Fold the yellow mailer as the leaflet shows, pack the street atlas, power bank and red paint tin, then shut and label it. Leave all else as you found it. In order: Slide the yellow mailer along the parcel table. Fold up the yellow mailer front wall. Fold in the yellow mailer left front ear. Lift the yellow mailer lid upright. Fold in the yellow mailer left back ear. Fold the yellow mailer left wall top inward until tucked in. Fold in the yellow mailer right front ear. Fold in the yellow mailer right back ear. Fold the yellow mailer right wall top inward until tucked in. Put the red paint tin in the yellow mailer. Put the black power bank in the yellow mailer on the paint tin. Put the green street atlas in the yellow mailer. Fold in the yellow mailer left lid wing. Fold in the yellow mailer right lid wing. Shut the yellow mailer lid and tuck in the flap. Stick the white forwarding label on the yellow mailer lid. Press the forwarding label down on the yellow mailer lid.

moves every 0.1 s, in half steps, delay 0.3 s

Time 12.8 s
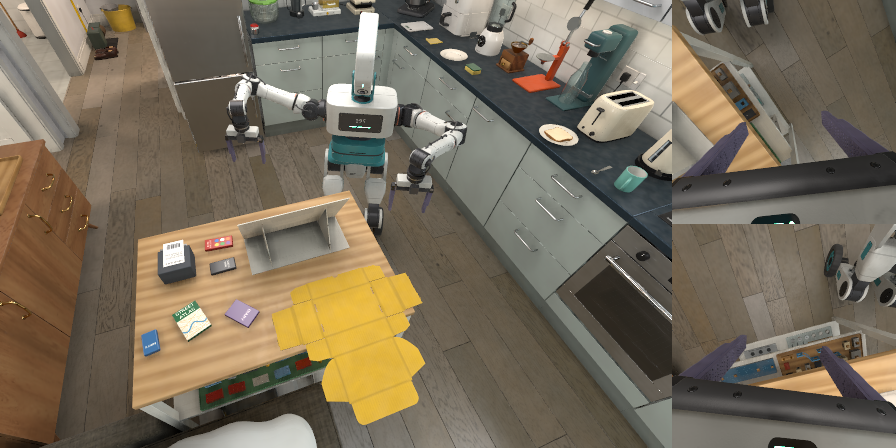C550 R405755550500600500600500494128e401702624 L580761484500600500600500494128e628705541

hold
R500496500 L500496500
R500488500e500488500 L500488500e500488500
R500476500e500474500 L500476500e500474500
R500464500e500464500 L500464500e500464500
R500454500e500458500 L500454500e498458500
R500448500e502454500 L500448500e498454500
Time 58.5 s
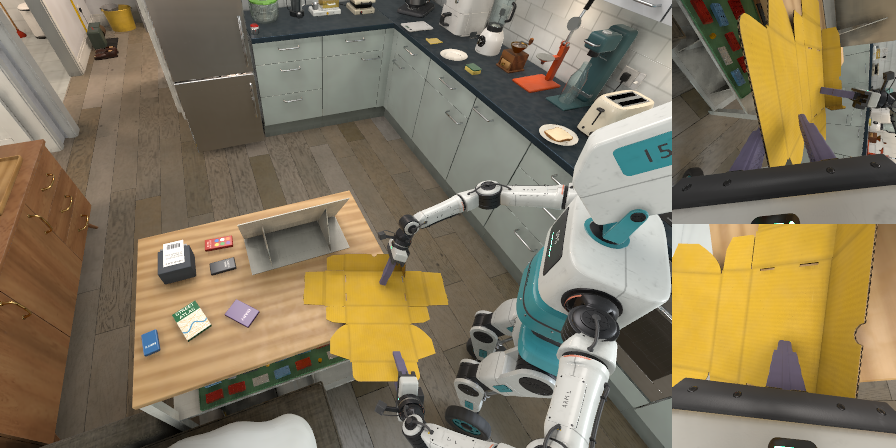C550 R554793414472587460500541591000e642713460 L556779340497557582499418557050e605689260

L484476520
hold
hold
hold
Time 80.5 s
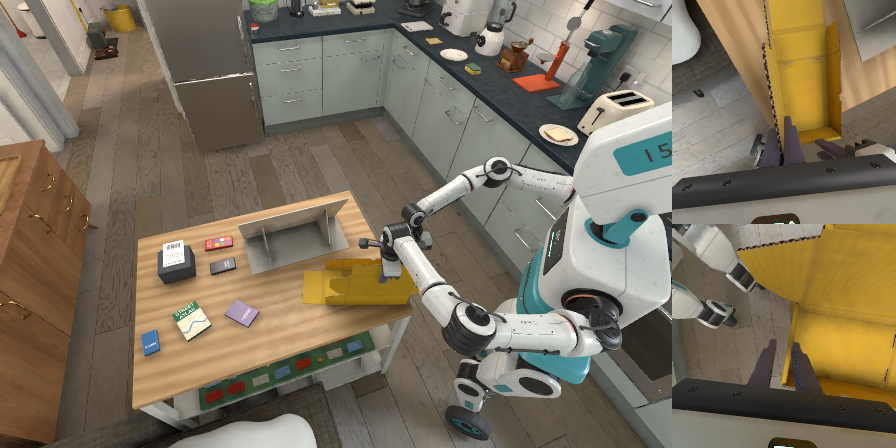C550 R577772414513597480401512493026e634683455 L546747390499600507497493600003e573668316

R499524498
R500524500
R500520500
R503500501496502509500
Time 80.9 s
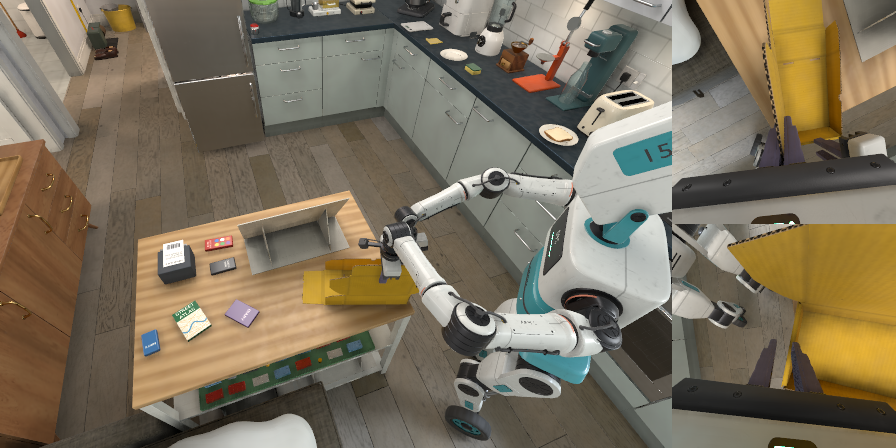C550 R578774414521596480402520492026e632688448 L546747390499600507497493600003e573668316

R503480501493504520500
R503464501488506525500e530440581
R502462499484508525500
R500466500482508521500
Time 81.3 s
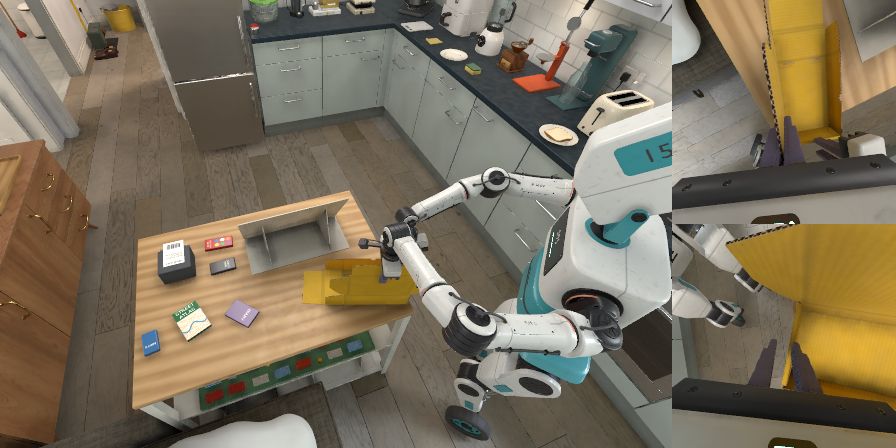C550 R578774414518596480402517493026e633686451 L546747390499600508497492600003e574668316

R500470500484506520500
R500482500489502513500
hold
R497502499499500498500
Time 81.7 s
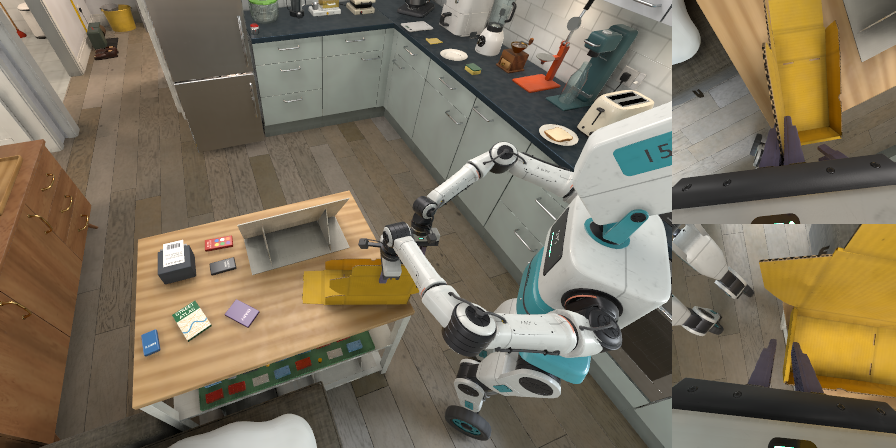C550 R579766414498595470400497497026e641676468 L546747390499600507497493600003e574668316

hold
R497502504499502498474 L503526496
R497498520500504500500 L503498496
R498496538501504502500 L502470495500506500500
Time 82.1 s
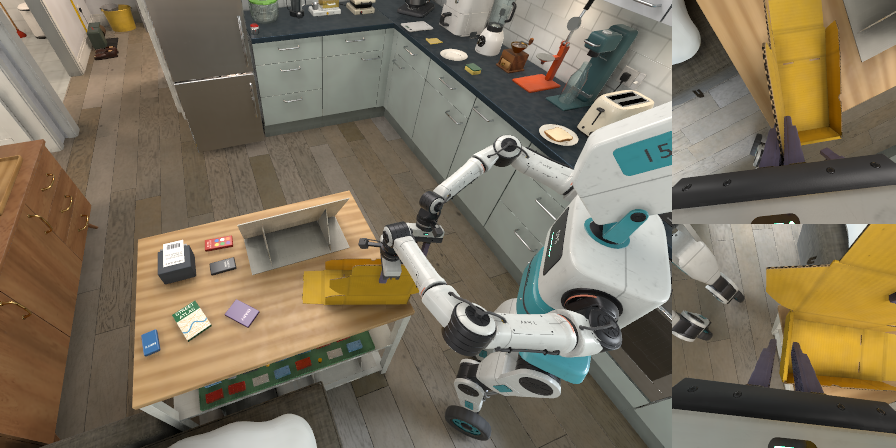C550 R579763414492594466400491499026e644674473 L546747390499600507497493600003e573668316

R501492547503506501500 L502460487503514501500
R502490546503506501500 L506474474501524502500
R501492545503506501500 L510494460500538500500
R501494547503506501500 L510500451499550498500
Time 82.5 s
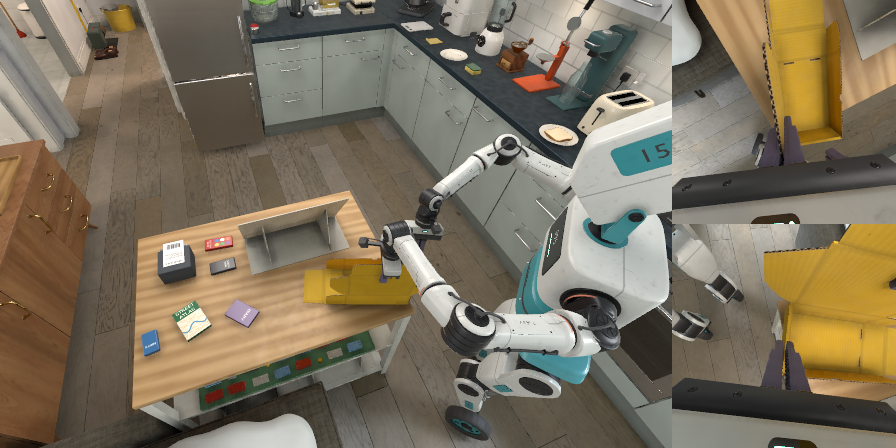C550 R578763418491594466400491501000e646674475 L546744390499600507499493600002e574667315

R501494547501508502500 L510500456500554500500e509500461
R501494545501508502500 L509500466500552500500
R505496538503508501500 L503500480500544500500
R506498533504508503500 L498502492500534500500
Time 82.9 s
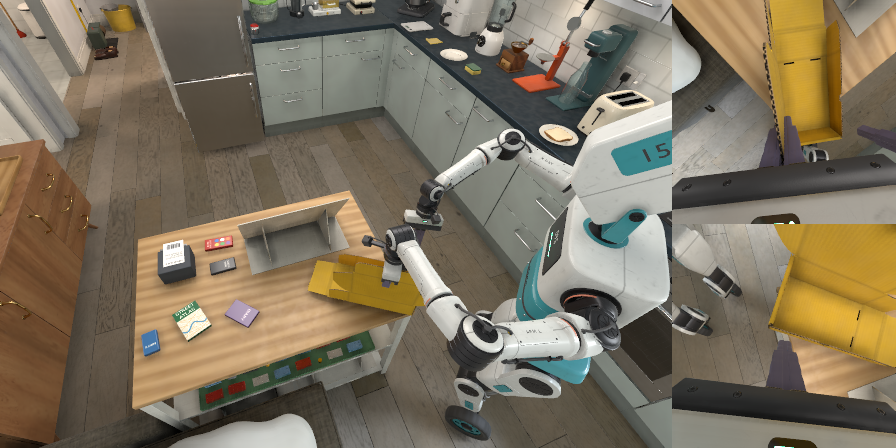C550 R579761428489594468401490506000e650672480 L548741382501600507527492596002e575667307

R508500527504508503500e518484513 L493502499500532500500
R511502521503508501500e514484508 L490500507500534500500
R512504514503508501500 L485500519500542500500
R514506508503508501500 L479500529500550500500
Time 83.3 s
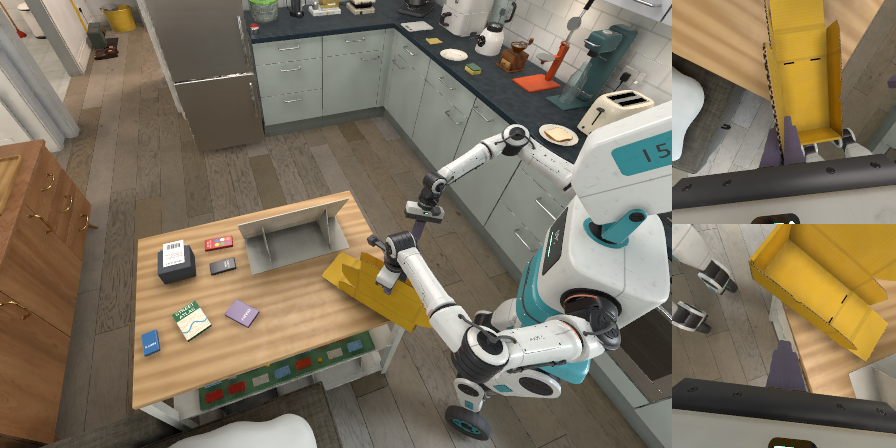C550 R580760437486594470401489512000e655671484 L549741377504600507557492582002e576668303

R517510502503510501500 L474500537501552502500
R518510495502510504500 L475502541501552502500
R519510490502508504500 L475502543501552502500
R521512484503510501500 L476502545501554502500
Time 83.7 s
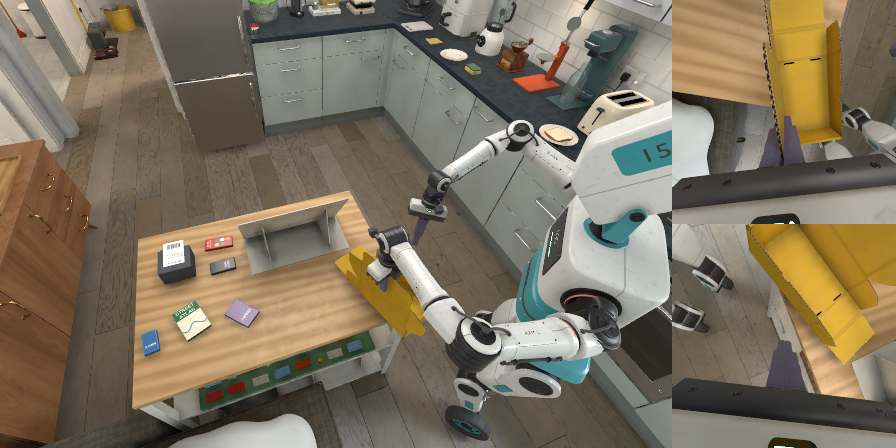C550 R582760440483595473402487517000e657668486 L546741380506600505580492559002e574669310

R525516479503512501500 L479502545501554502500
R529518473504512503500e498486492 L485504547501554502500
R529518470504510503500e497494495 L488502550501554502500
R529520470504510503500e496500497 L492504552501552502500
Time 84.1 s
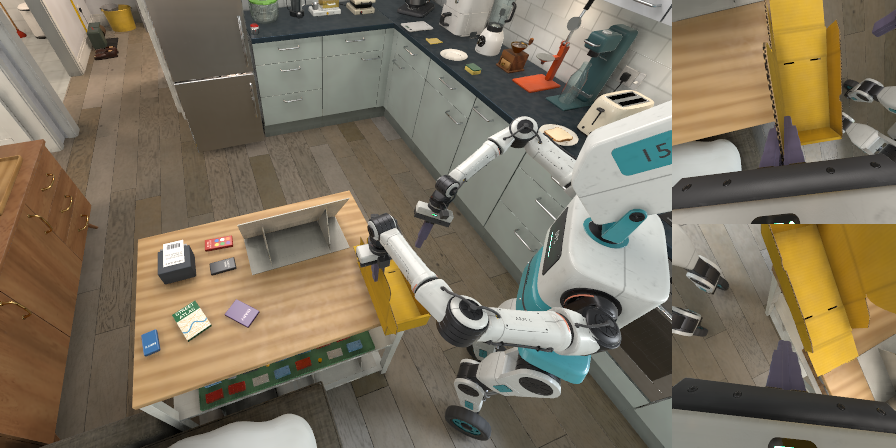C550 R587763438479595477404485525000e659664486 L540741390507600502597492522002e573671323

R528520471504512503500e495506498 L494506551500550500500
R528520471504512503500e493514499 L495508546500546500500
R528518471504512503500e493514499 L498514530501532502500
R526516472501512502500 L499522514501516502500
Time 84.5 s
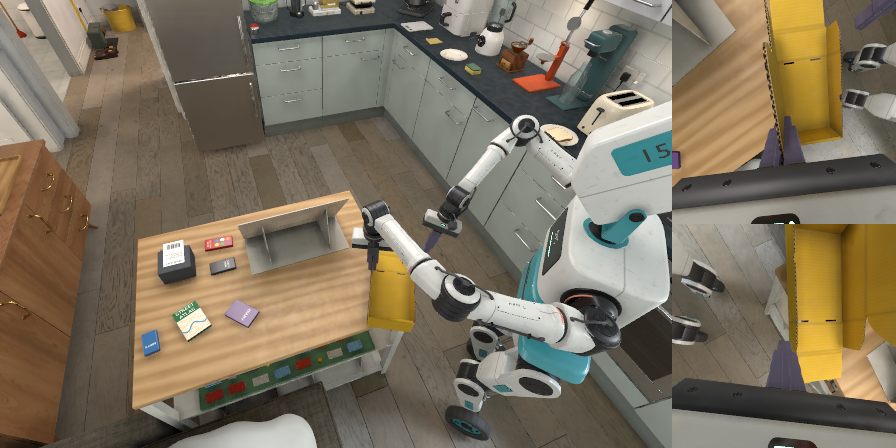C550 R593767432475595481407482532000e658662485 L538742401507600499598493482002e574673338

R515510481 L498532505
R505504493500502500500 L499536503
L501528502
hold
